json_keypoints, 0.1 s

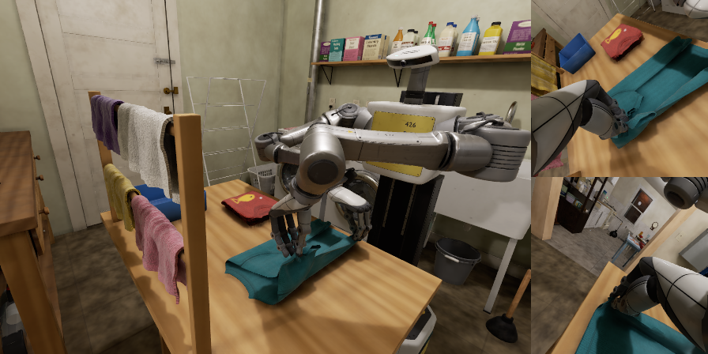R 480 93 849, 0 27 -96, -1 96 27, 0, tips 17 41 135, 26 55 136, 6 54 135, -11 51 132. L 748 81 908, 1 23 -97, 6 97 23, 0, tips 17 -41 135, 25 -54 136, 9 -53 137, -11 -52 132. Base. Camera 1122 397 1252, -62 -71 -34, -76 65 4
{"right": {"points": [479.9, 60.2, 964.0, 479.8, 83.2, 845.8, 479.6, 102.5, 851.3], "thumb": [17.0, 41.4, 134.8], "index": [26.2, 54.5, 135.9], "middle": [5.8, 53.9, 135.0], "ring": [-11.1, 51.3, 131.7]}, "left": {"points": [746.1, 53.2, 1024.2, 748.3, 90.7, 909.8, 747.1, 71.3, 905.2], "thumb": [16.9, -40.9, 135.0], "index": [25.3, -54.0, 135.7], "middle": [8.5, -53.1, 136.6], "ring": [-11.1, -51.7, 131.5]}, "base": [0.0, 0.0, 0.000]}

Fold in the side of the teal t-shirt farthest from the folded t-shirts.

{"right": {"points": [480.8, 44.8, 958.7, 480.3, 77.2, 842.7, 480.1, 96.2, 849.8], "thumb": [21.8, 79.2, 115.5], "index": [18.8, 31.4, 124.1], "middle": [5.4, 43.4, 129.3], "ring": [-11.1, 51.7, 131.3]}, "left": {"points": [744.3, 16.1, 1016.2, 749.5, 61.3, 904.7, 747.5, 42.3, 898.8], "thumb": [21.6, -79.6, 115.3], "index": [19.6, -33.4, 125.3], "middle": [5.0, -39.9, 129.4]}, "base": [0.0, 0.2, 0.000]}
